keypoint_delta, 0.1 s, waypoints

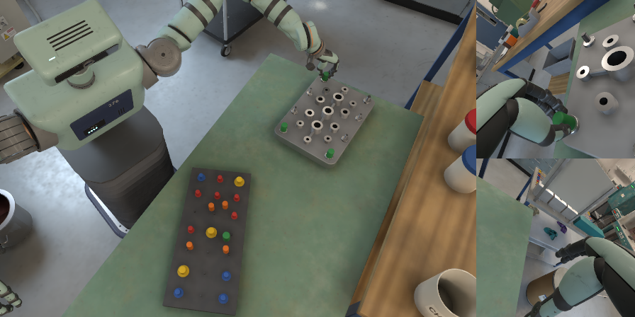R -375 574 114, 0 100 0, 51 0 -86, 81, tips 13 -10 103, 18 89 104, 3 90 105. L 310 847 844, 4 100 3, -97 4 -22, 11, tips 13 -28 104, 21 -51 106, 6 -51 105. Base. Camera 908, 1 86 51, 100 -1 0

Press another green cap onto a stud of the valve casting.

R501499500499500501499501501t500500500 L501499501494500498503500500t500502500i500498500m501498500 B500500499
